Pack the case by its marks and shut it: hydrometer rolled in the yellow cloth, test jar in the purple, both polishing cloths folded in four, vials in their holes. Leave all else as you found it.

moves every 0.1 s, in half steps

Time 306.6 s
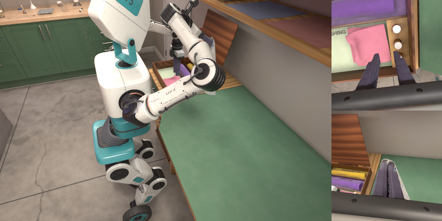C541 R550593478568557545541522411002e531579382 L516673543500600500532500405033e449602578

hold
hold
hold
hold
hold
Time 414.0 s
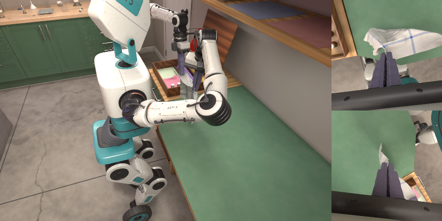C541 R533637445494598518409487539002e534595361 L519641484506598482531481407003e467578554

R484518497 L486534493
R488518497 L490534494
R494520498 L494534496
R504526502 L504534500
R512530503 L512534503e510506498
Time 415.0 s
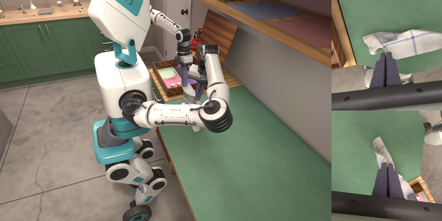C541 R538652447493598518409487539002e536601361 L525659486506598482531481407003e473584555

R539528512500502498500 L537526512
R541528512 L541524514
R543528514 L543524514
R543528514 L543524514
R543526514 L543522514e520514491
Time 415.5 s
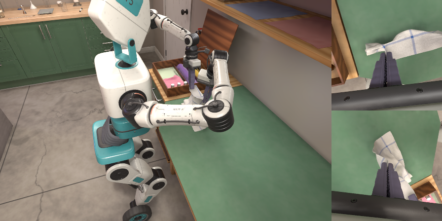C541 R550660451494598518409487539002e540604365 L537666490506598482531481407003e479589554

R543526512 L543520514e518512489
R543524512 L541520514e520516491
R541522514 L541518514e520518491
R541518514 L541516514e520516489
R539518512 L539514512e520516489
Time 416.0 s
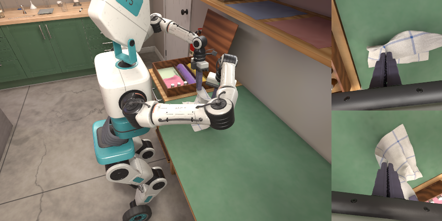C541 R561666454494598518409487539002e543608370 L548671494506598482531481407003e484594551

R539516512 L539514512e518516489
R539516512 L539514512e519518487
R539516512 L539514512e519518487
R539516512 L539512512e519516485
R539516512 L539512512e519518483
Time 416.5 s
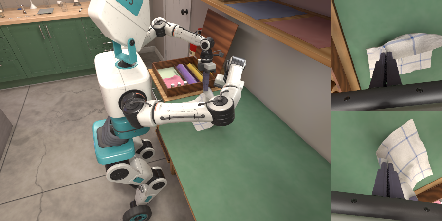C541 R571670457494598518409487539002e545610377 L558674497506598482531481407003e490599547

R541516512 L539514512e519520483
R537514512 L537512512e517518483
R522508507 L522508507
hold
hold
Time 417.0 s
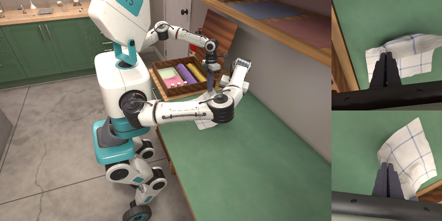C541 R578673460494598518409487539002e546612381 L565677499506598482531481407003e494602544

hold
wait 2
R500500500
R494504498 L494502498
R478508495 L484504495
R465512490 L474506493500502500500
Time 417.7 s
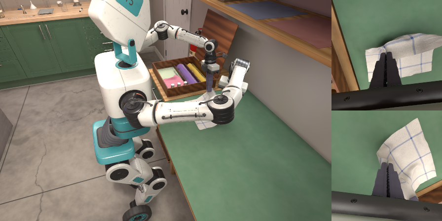C541 R576674459494598518409488539002e546612380 L563677499506598482531481407003e493602545

R463512488 L470508491
R463514490500502502500 L469508489498502500500
R463516488 L470510491498502500500
R461516488 L468512491
R461518488e493500478 L465516490500504500500e488490511
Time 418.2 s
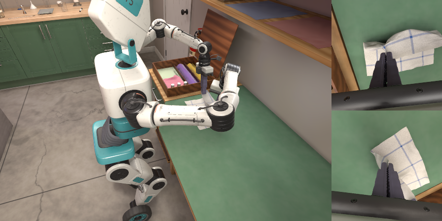C541 R566678456494598518409487540002e545613373 L555680496506598481530480407003e489601550

R463522488500502502500e493498478 L465520490
R463524488e495504482 L467520489500502500500
R463526488 L467522489500504500500
R465528490500502500500 L467524489
R469528489 L470524491500502500500
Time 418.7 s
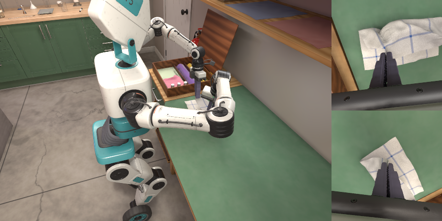C541 R556685453494598518410487541002e543614367 L545686493506598482527481406003e486600553

R474528491500502502500 L476524491500502500500
R478530493 L478526493502502500500
R480532493500502502500 L482528493502502500500
R482532495502502502500 L482528493502502502500
R482532495 L482530495
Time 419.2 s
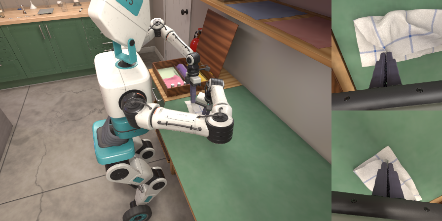C541 R549693451493598519411485543002e542618364 L539693491505598483525482405003e487601553

R486524495 L486524495500502500500
R494512496
L498502500
R500500500
hold
hold
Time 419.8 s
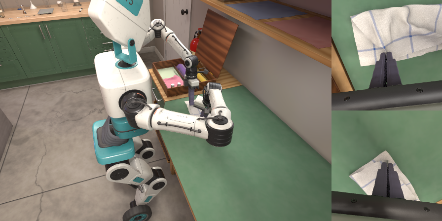C541 R548696450493598519411485543002e542620363 L537696490505598483524482405003e487602554

R498506498 L498506498502500500500
R496512496502502498500 L496510498
R494514496 L494512498
R494512496500502500540 L494512498
R496508498500500500540 L498510500
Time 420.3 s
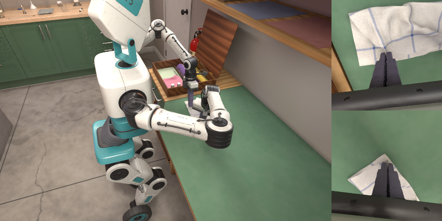C541 R546699449494598520411485544002e542621362 L536699490505599484524483405003e488603553

R500504498500500500540
R500502498500500500540 L500502500
R500500500500500500521
R500500500 L500502500
L500504500
hold
R500500498 L500504500
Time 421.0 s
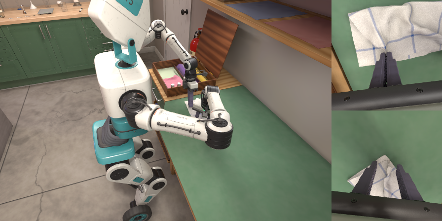C541 R546700449494598520411486543046e542621361 L536700490505598483524483405003e488603553

R500490492500496500500 L500506502502500500500
R499480486500490498500 L500506502504500500500e505492488
R501474484500488498500 L498506502506500502500
R501472482500488498500 L498508502506500502500
R499472476502484498500 L498508502508500504500
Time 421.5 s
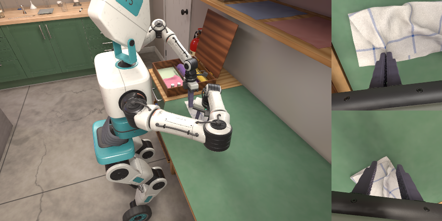C541 R546694445494598520408487536046e540620358 L537700490505599486524485404003e489602551

R500472466502480496500 L498510502510500504500
R502470462502478496500 L496510502512500505500
R500470462500478496500 L496510502512500505500
R500470464500478496500e479488473 L496512504512500505500
R502472466500480496500 L498512504512500503500
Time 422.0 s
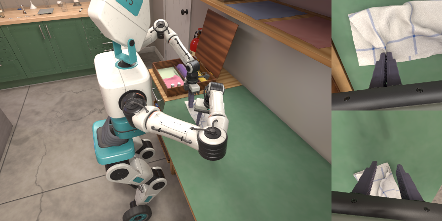C541 R546686435494598520402490517046e534618348 L537700489502600495525495403003e492601545

R501484478500488498500
hold
R500500500500498500500
hold
hold
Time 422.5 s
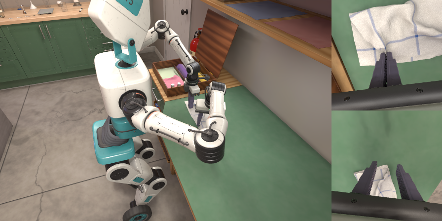C541 R547684432494598520401491511046e532617346 L536702490501600499525498403003e493600543

hold
L500504500
L500506500
L500508500
L500506502500500502510
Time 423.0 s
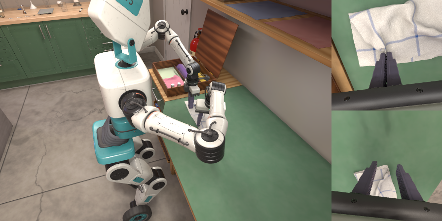C541 R547684432494598520401491511046e532617346 L536702490501600499525498403003e494601543

L498502504500500502506
L498502506500500500510
L498502508
L498504508500500500509
L498504508
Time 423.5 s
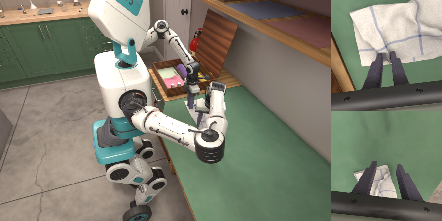C541 R547684432494598520401491511046e532617346 L536702491501600498525498403018e493601544

L496504508500500500506
L496506508
L496506508502500500507
L496506510
L496506510500500502507
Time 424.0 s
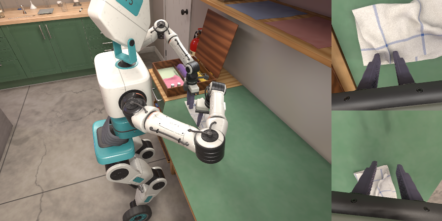C541 R547684432494598520401491511046e532617346 L536702493501600499525498403037e492601545

L497506512
L496506510500500500506
L496506510
L496506510502500500507
L497506512
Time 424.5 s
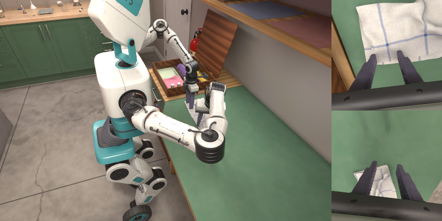C541 R547684432494598520401491511046e532617346 L535702495501600499525498403049e491601547

L496506510
L496506508
hold
hold
L500498502
L498494504500502502500
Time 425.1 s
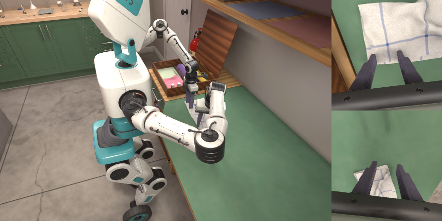C541 R547684432494598520401491511046e532617346 L535702495501600499525498403050e491601547

L500486502498502502500
L500478500
L500480500
L500488500
L500496500500500502500
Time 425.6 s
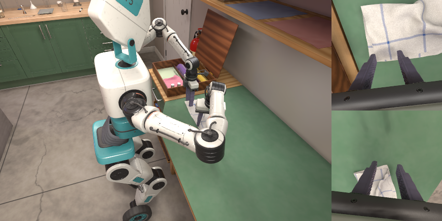C541 R547684432494598520401491511046e532617346 L535698496500600498525498403050e490599549

hold
hold
R495490482496496498506 L504496490
R490480462494488496517 L507490478502498500500
R485472445492482494500 L510484465502496500500
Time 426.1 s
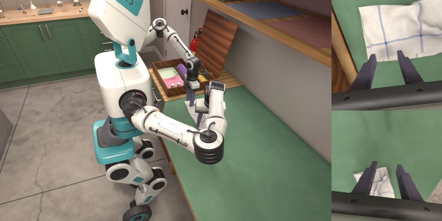C541 R546682429494598518400493507046e530617344 L536697494499600499525499403050e491599546

R483468433488480495530 L514482457502494498500
R483462425486476495500 L516486451502492498500e520490455
R480458421484474493509 L518492447502492500500e522494449
R483462427486478495500 L519498445500492500500e524502451
R485468439488480497504 L519502445500492500500
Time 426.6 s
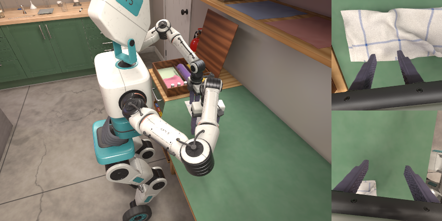C541 R541672409498600505401499486085e520617334 L540694480500600500532500405050e497598534

R488478455490484496500 L518506447500492500500
R493484468494490496500 L516512453500494500500
R497490482496496498500 L513520467
L507530482498498498500
L504530494
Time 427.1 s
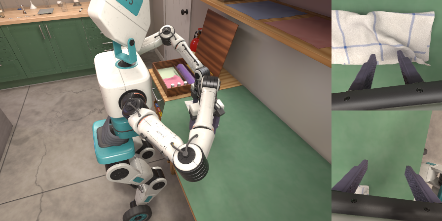C541 R539668401501600500403501477089e516617331 L544698470500600500536500407050e502603525

L502522498
L500510498
hold
L500500500
hold
L500502500
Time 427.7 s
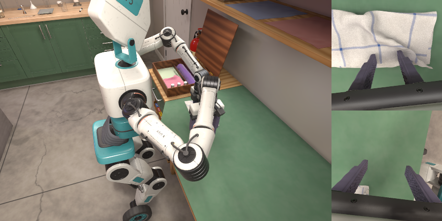C541 R539668401501600500403501478089e517617331 L544701469500600500537500407050e502604524

L500504500
L500508500
L500508500
L500508500
hold
L500506500500502502500
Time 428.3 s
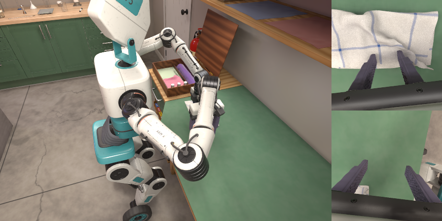C541 R539668401501600500403501478089e517617331 L544702469500600500537500407050e503605524

L498506500
L494506500500504500500
L492506498500508500500
L488506499500510500500
L486504499500508500500
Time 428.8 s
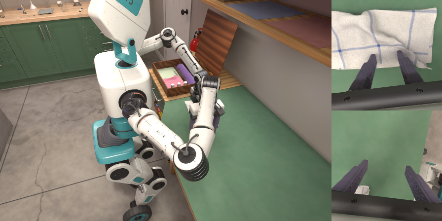C541 R539668401501600500403501478089e517617331 L543702469500600500532500405050e502605525

L484506499500510500500
L486506499500510502500
L484504499500510502500
L486506499500508502500
L488506499500506502500
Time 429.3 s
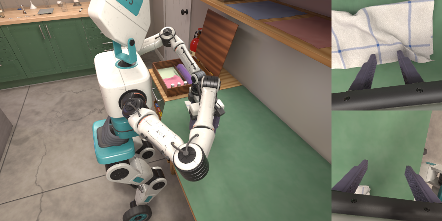C541 R539668401501600500403501478089e517617331 L540702469501600500524500403050e502604526

L490506498500506502500
L492506498
hold
hold
L498498500
L496494500
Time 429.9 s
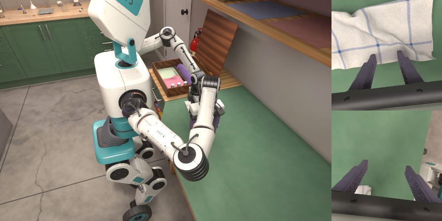C541 R539668401501600500403501478089e517617331 L540702468500600500521500402050e502604526

L496486500
L498478498
L500480500
L500488500
hold
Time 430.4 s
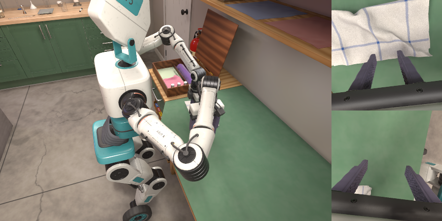C541 R539668401501600500403501478089e517617331 L539698468500600500521500402050e501602527

L500498500
hold
hold
L502492510500500500503
L505484520500498500506
L505480530
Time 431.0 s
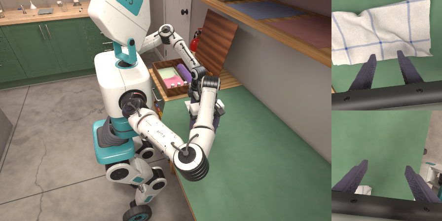C541 R539668401501600500403501478089e517617331 L540696470500600500522500402050e500601529

L508480538500498500500
L510486546
L510494550e484494535
L510500554498498500500e484496535
L513502555
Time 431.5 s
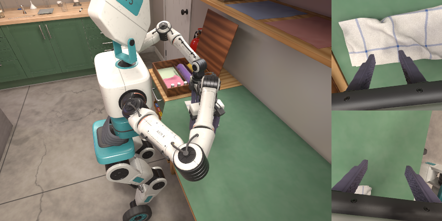C541 R539668401501600500403501478089e517617331 L542693483500600499523499403056e496600538

L511502558
L511502556500498498500
L510502548498498498500
L508502542
L507502532
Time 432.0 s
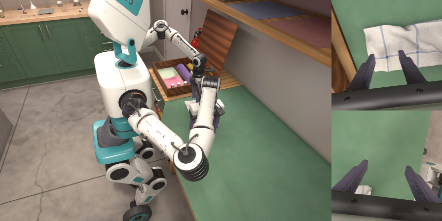C541 R539668401501600500403501478089e517617331 L545693497501600497524497403056e492602547

L505502522
L503500512
L500500504
hold
hold
L500506500
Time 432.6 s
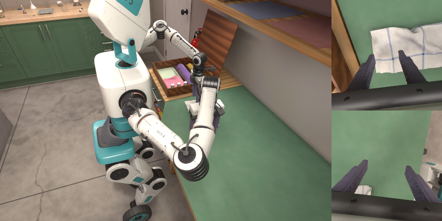C541 R539668401501600500403501478089e517617331 L545694500501600498524498403056e491602548

L500512500
L500518500
L500524500500502500500
L498526500e504506498
L498524500
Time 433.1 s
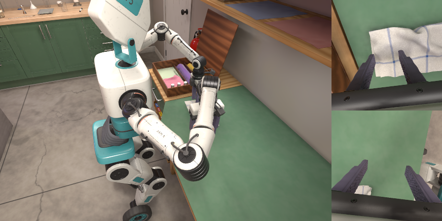C541 R539668401501600500403501478089e517617331 L545699500501600498524498403056e492605548

L500518498
L500512500
hold
hold
L500500500
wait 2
L500506500
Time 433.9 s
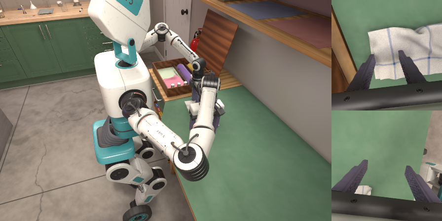C541 R539668401501600500403501478089e517617331 L545701500501600498524498403056e493606548

L500510500
L500510500
L500510500498502500500
hold
L500508500498500500495
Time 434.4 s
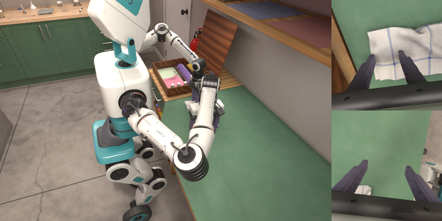C541 R539668401501600500403501478089e517617331 L545702500501600498523498403056e493606548

hold
L500506500498500500495
hold
hold
R500500500
L502506496498500500494
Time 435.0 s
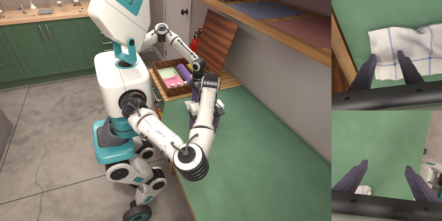C541 R539668401501600500403501478089e517617331 L545702500500600498523498403051e493606548

hold
L502506492498502498494
L502506490
L501506488498500500494
L501506488
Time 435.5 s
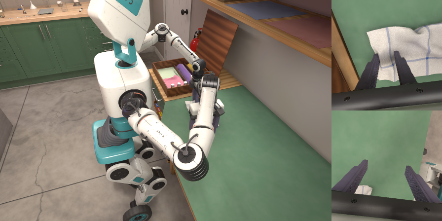C541 R539668401501600500403501478089e517617331 L545702500501600498523498403035e493606547

L502506490498500500495
L502506490
L502508490498500500494
L502508490
L502508490496502500494
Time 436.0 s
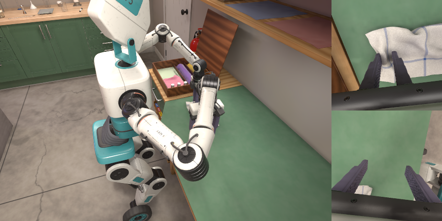C541 R539668401501600500403501478089e517617331 L546702498501600499524499403026e494607546

L501508488
L502508490498500500495
L501508488
L501508488498500500494
hold
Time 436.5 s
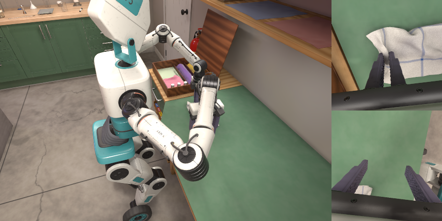C541 R539668401501600500403501478089e517617331 L546702497500600498524498403012e495607545

L500508490498502500495
L501508488
L501508486498500500495
L499508486498500500495
L499508488
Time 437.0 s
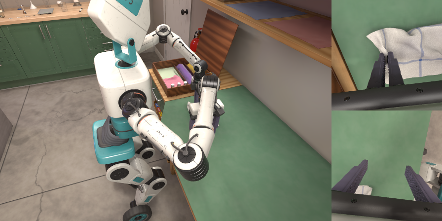C541 R539668401501600500403501478089e517617331 L547702495501600499524498403008e495607544

L499508488
L499506488
L500508490
L500508492
hold
hold
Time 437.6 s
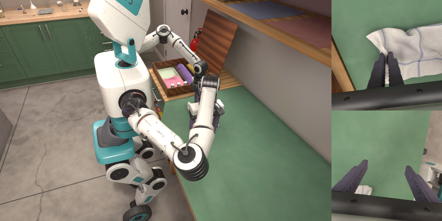C541 R539668401501600500403501478089e517617331 L547702494501600499523498403008e496607543

hold
L502486494
L502472490496502500500
L500478492
hold
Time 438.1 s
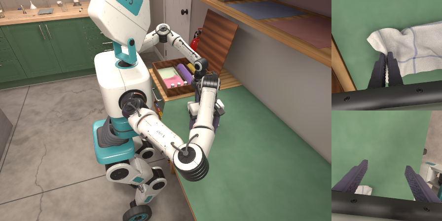C541 R539668401501600500403501478089e516617331 L547698493501600497523497403006e495606544

hold
hold
hold
L502484496
L502464492502500500500
L503446486502498500500
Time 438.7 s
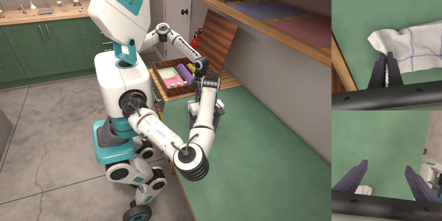C541 R539668401501600500403501478089e517617331 L547695492501600497523497403006e495604543

L501438482502498502500e497468482
L501428482502498502500e495462478
L501424482504498500500e493460478
L497422484e491462482
L493422488502498502500
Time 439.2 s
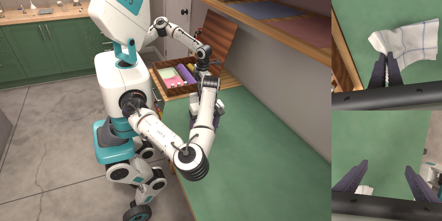C541 R539668401501600500403501478089e517617331 L547675487501600500524500403006e493594538

L490422496
L486422503500496500500
L482422509500494500500
L478422511e472462503
L479422513500496500500
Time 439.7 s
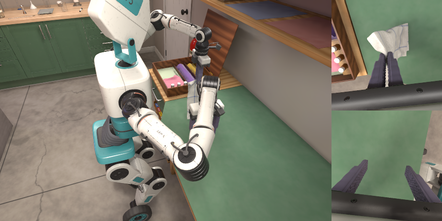C541 R539668401501600500403501478089e517617331 L543653488500600500528500404006e487585539

L476424511500496500500
L480434511500496502500
L484444509500496502500
L488458507
L490472504
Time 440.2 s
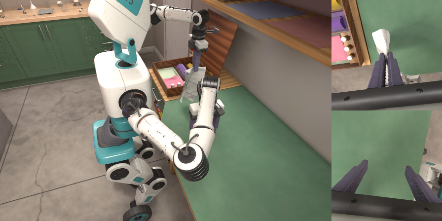C541 R539668401501600500403501478089e517617331 L538636491500600500531500405006e482579539

L494486502e492488496
Le494492496
L500500500
hold
hold
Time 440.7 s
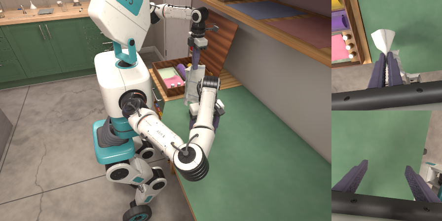C541 R539668401501600500403501478089e517617331 L537634491500600500531500405006e481577539

hold
hold
hold
hold
hold
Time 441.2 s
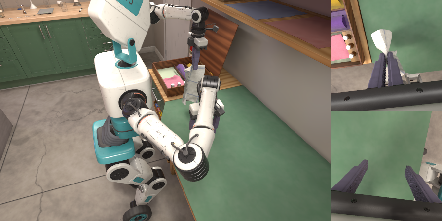C541 R539668401501600500403501478089e517617331 L537634491500600500531500405006e481577539

hold
hold
hold
hold
hold
